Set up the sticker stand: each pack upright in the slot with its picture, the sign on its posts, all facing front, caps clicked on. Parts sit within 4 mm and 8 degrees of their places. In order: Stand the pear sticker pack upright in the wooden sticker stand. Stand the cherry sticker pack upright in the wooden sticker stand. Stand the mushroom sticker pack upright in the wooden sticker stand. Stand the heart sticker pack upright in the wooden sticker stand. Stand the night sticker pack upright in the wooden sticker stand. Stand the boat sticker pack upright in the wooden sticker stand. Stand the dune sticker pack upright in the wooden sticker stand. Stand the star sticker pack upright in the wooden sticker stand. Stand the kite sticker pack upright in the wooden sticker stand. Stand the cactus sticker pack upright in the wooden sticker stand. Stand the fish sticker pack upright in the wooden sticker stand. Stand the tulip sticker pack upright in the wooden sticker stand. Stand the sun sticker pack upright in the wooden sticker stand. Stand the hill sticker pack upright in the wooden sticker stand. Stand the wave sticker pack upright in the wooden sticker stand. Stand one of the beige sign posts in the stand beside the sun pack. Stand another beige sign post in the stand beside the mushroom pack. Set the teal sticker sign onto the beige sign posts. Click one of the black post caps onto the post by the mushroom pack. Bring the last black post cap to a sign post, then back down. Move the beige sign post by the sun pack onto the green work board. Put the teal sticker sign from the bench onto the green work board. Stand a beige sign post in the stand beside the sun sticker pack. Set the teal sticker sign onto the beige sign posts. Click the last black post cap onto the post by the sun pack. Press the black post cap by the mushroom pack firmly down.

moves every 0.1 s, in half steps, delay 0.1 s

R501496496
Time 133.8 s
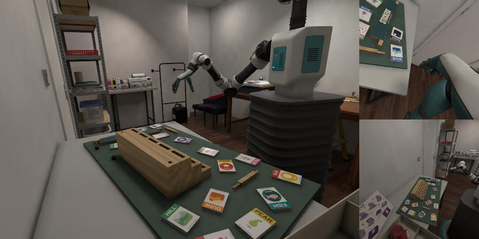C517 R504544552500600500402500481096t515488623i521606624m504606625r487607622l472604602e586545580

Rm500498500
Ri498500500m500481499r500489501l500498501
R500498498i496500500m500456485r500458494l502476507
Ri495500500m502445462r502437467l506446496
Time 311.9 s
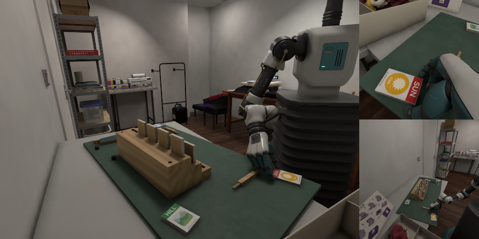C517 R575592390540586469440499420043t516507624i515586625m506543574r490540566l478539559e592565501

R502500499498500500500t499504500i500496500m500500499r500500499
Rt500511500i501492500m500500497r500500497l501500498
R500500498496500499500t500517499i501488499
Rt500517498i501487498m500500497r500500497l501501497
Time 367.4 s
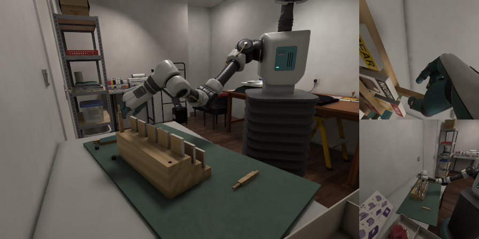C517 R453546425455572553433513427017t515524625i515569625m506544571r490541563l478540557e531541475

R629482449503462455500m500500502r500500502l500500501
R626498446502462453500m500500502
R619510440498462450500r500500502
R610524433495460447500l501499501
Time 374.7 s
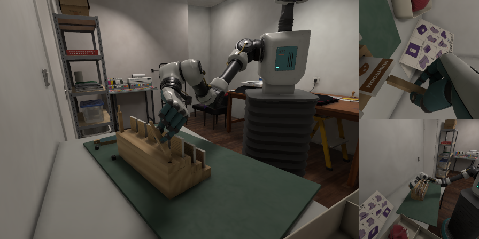C517 R484548367447571454564499423004t516534624i516559625m506545563r490543557l478542551e535540467

R499502498
R499498498
R499498498498500501500
R502500500495500505500
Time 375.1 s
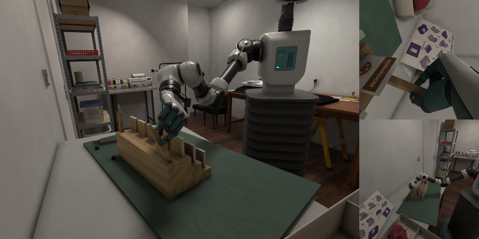C517 R484549367447571454564499423004t516534624i516559625m506545563r490543557l478542551e535539467

R508500508491500512500
R517500515485500519500
R524500519481500524500
R528504520478500528500
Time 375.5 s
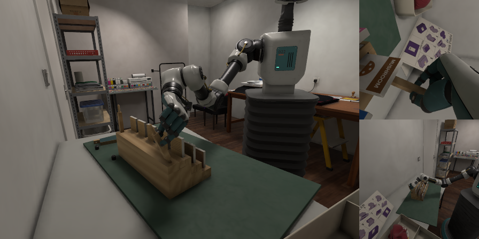C517 R485550368441563449564498424004t516534624i516559625m506545563r490543557l478542551e536546474

R530504520476500529500
R528506520478500529500i501492497
R522506518481500524500t501509497i501490496
R515504512485500517500t501506498i501493498
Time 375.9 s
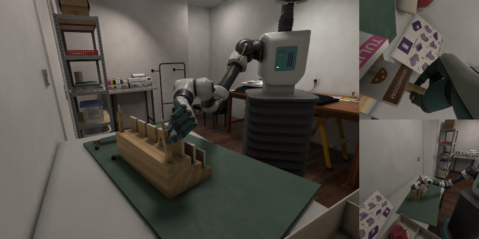C517 R489550371431543441565499424004t516533624i516559625m506545563r490543557l478542551e541554484

R509502506t501507498
hold
hold
hold
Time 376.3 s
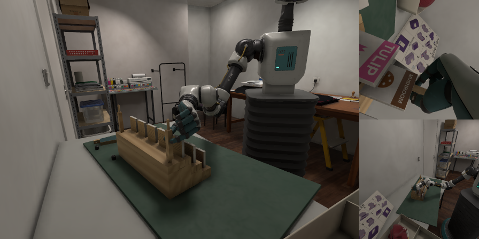C517 R490551372429537439565499424004t516533624i516559625m506545563r490543557l478542551e542556486

hold
R503502503
R503508503
R502512500
R502508500
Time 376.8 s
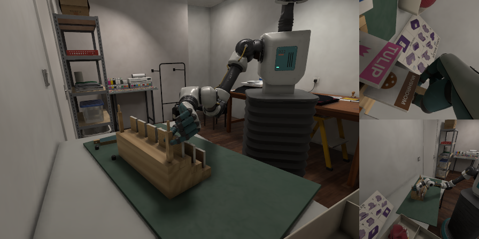C517 R490553372429537440565499424004t516533624i516559625m506545563r490543557l478542551e542556486

hold
hold
hold
Rt500503499i500496499
R502496500502500500500t499500500i500499500
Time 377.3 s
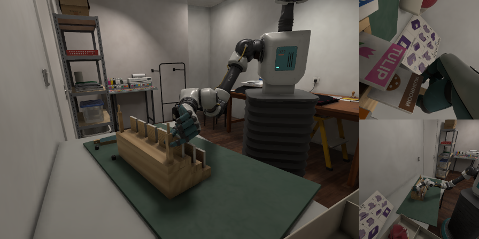C517 R490554372429537439565499424004t516533624i516559625m506545563r490543557l478542551e543556486

R502496500502500499500t500498500i500502500
R504494501t501496500i500504500
R507490506500500498500t500489500i499512500m500500502r500499502l500499501
R512484511t500478500i500523500m500501504r500498504l501497503
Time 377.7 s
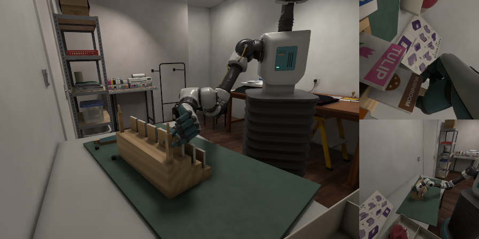C517 R491553372430538440565499424012t516528624i516564626m507545564r490542557l478541551e542556486

R515474522501504496500t499478500i499524500m500500505r500499503l501498505
R514470533501508494500m500500506r500497504
R502466548500518485500m500499505r500499505l500500502
R486472561500528477500i500501500m500499505l500500502
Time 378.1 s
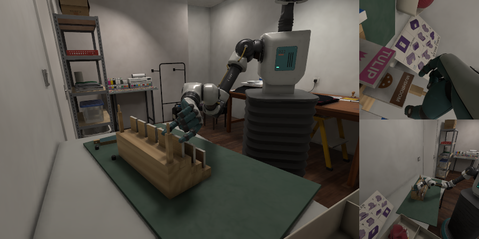C517 R492549378428542444560497420045t515507624i515588626m507545571r490539562l479539556e541557490

R469478573498540467500t500499500r500501503
R457484580495548462500m500499502l500500502
R450488582492556459500r500500501
R448494584490560460500r500500501l500500502
